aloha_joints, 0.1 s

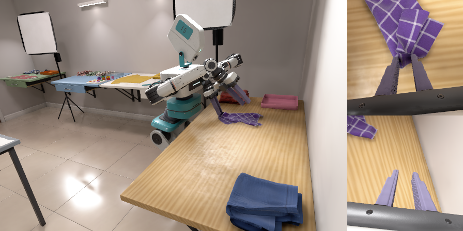R joints 111 63 -84 101 -83 72 -34, 564 -259 996, 57 33 -75, 81 -35 46, 30. L joints 110 3 -94 122 -94 90 125, 329 -26 820, 41 3 -91, 9 -100 0, 26. Torso joints 188. Base. Camera 862 -1292 1369, -54 75 -38, 83 56 -8
[1.923, 0.046, -1.638, 2.138, -1.648, 1.575, 2.175, 0.20, 1.940, 1.106, -1.462, 1.759, -1.444, 1.255, -0.591, 0.23, 0.188, 0.000, 0.000, 0.000]

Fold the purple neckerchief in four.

[1.956, 0.084, -1.567, 2.113, -1.563, 1.604, 2.104, 0.20, 1.940, 1.106, -1.463, 1.772, -1.423, 1.285, -0.558, 0.23, 0.188, 0.000, 0.000, 0.000]
